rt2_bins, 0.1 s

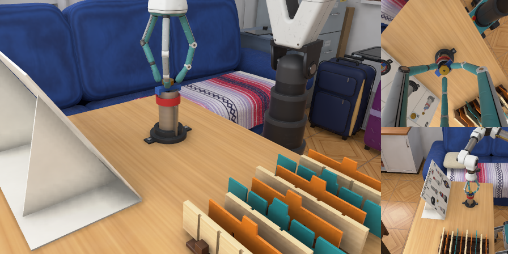R 491 -26 146, 1 0 -100, -30 96 0, 39, tips 0 -27 199, 23 12 199, -22 13 199. Camera 946 563 391, -60 -67 -44, -75 66 2

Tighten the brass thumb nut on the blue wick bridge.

0 128 128 134 128 128 128 197 128 128 128 128 128 128 128 128 128
